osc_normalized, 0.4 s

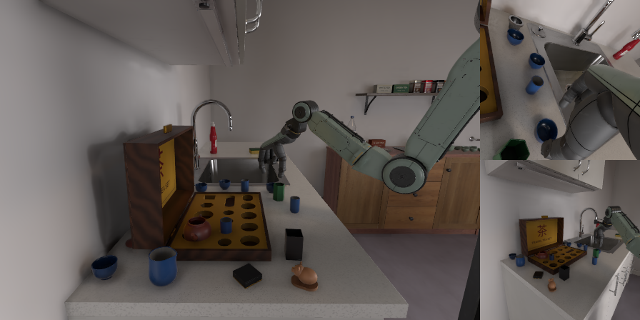R 532 -345 89, 0 1 -100, 71 -70 -1, 42, tips 20 14 149, 20 98 150, 8 52 90, -14 49 80. Base. Camera 628 582 354, 3 -97 -23, -100 -3 0

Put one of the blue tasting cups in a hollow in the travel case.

[-0.010, -0.031, -0.101, 0.000, 0.000, 0.000, 0.26, 0.000, 0.000, 0.000, 0.000, 0.000, 0.000, 0.000, 0.000, 0.000, 0.000, 0.000, 0.000, 0.000, 0.000, 0.000]
